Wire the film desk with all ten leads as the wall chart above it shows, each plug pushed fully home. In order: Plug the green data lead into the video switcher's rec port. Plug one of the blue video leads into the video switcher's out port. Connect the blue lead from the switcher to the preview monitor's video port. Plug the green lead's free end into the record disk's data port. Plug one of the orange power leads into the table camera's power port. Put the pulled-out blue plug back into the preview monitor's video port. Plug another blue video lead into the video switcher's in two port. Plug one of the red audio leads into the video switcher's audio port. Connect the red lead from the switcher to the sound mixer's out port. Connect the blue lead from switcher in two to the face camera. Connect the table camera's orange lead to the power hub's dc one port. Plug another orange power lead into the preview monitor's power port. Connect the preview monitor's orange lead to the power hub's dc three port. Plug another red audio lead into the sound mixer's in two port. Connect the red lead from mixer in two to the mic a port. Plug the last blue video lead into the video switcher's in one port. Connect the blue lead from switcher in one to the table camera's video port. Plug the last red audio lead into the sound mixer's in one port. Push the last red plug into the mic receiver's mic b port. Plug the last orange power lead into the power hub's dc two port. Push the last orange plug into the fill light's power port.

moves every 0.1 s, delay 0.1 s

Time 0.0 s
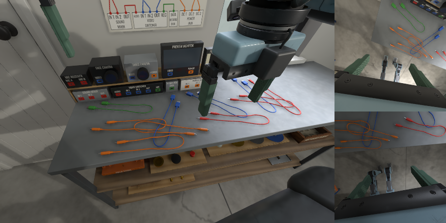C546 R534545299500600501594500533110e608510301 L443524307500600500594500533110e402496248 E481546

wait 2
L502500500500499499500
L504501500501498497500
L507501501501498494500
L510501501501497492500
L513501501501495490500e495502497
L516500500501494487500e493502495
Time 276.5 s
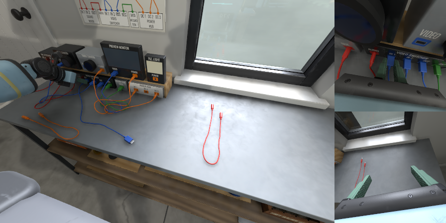C546 R610541289510571570599500485110e640535192 L390600405521571567595500470019e379550292 E517546

hold
hold
L500500500499500500517
hold
hold
hold
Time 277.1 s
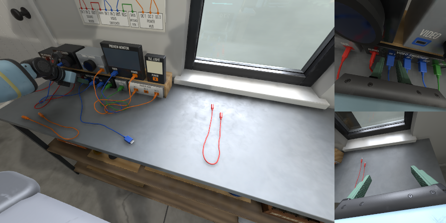C546 R610541289510571570599500485110e640535192 L390600405521572567595500470036e379550292 E517546

L499497497501500500500
L497487488501501500500
L496477477501502500500
L500468466501506500500
L506466458500511500500
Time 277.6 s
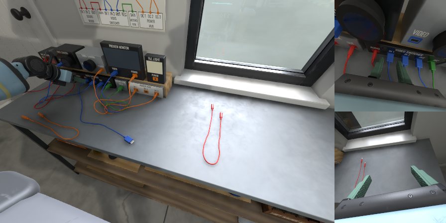C546 R610541289510571570599500485110e640535191 L389593398522571567595500468036e370546282 E517546

L516466452500517500500
L526470450500522500500
L533477451499526500500
L538485455499529500500
L541494459500530499500
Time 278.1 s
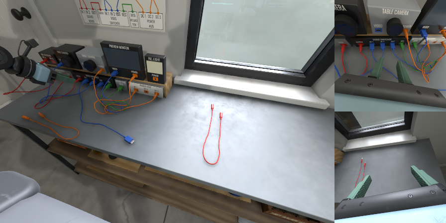C546 R610541289510571570599500485110e640535192 L403577370547571552573501432036e360540267 E517546

L543501462500530499500
L543505465500530500500
L542506466500530500500
L542507466499530500500
L541507466499529500500
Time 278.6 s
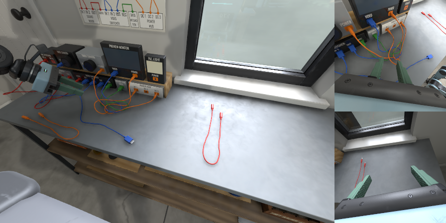C546 R610541289510571570599500485110e640535192 L426579351568571520527501404036e361541268 E517546

L540506466500529499500
L539506466500529499500e509503518
L539507466500529500500
L538507466500528500500
L538511465500528500500
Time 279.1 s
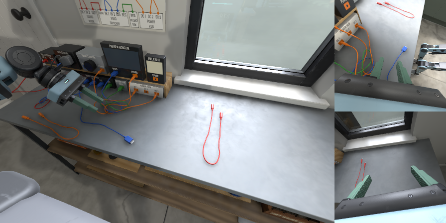C546 R610541289510571570599500485110e640535192 L445582334569571486479501402036e367544278 E517546

L537515468500526500500
L532524473500521501500
L525530479500514500500e514509516
L516529487500506500500
L509522493500502500500
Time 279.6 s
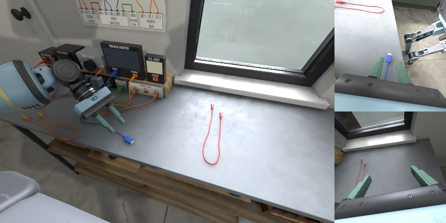C546 R610541289510571570599500485110e640535192 L462594320559571461444501417036e375549288 E517546

L504512497
hold
L500500500
hold
L500501500
L501503500500499500500
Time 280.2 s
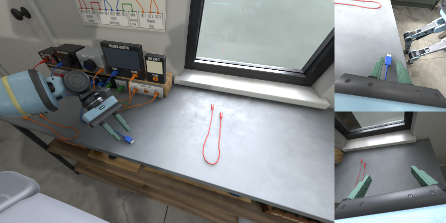C546 R610541289510571570599500485110e640535192 L464598318559571461443501418036e375550288 E517546

L502504500
L502505500499499500500
L502505500
L501505500
L501505500
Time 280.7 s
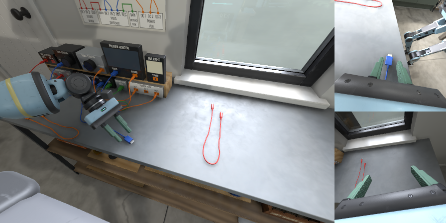C546 R610541289510571570599500485110e640535192 L464601318559570461445500417036e376551288 E517546

L501506499
L502505499
L502504499
L503504498
L503504498
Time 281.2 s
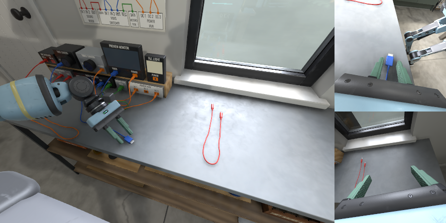C546 R610541289510571570599500485110e640535192 L465604318559571461444500417036e376552289 E517546

L503504498
L500500500
hold
hold
hold
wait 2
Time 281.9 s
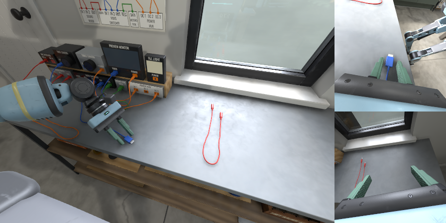C546 R610541289510571570599500485110e640535192 L466604318559571461444500417036e376553289 E517546

L500500500500500500464
hold
hold
hold
hold
L498490501
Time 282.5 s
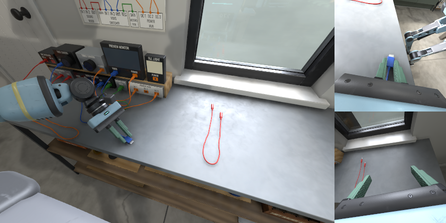C546 R610541289510571570599500485110e640535192 L466603317559571461444500417019e376553289 E517546

L496476503500499500500
L492464507500497500500
L487459511500494500500
L480462520500488500500
L474470528500481500500
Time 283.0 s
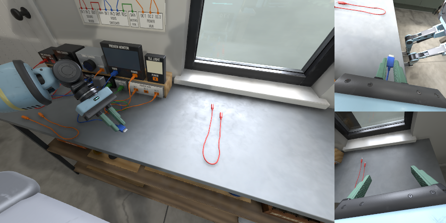C546 R610541289510571570599500485110e640535192 L458585325564571470457500410019e372547285 E517546

L470482531500477500500
L469491532500475500500
L469496533500474500500
L469497533500474500500
L469497533500474500500
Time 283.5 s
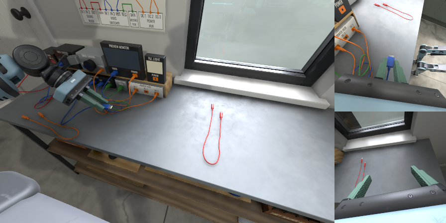C546 R610541289510571570599500485110e640535192 L443580341571571499498500400019e365543275 E517546

L468497533500474500500
L467497533500474501500
L467497533500474501500
L467497533500474500500
L467497532501475500500
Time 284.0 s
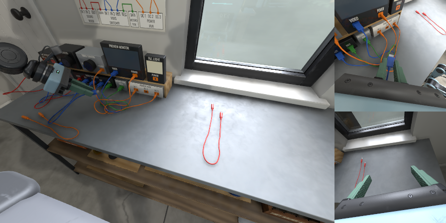C546 R610541289510571570599500485110e640535192 L423578360561571535550500413019e362541270 E517546

L466496532501475500500
L465496532500474500500
L465497531500474500500
L466497531500474501500
L466498533500474501500e505499511
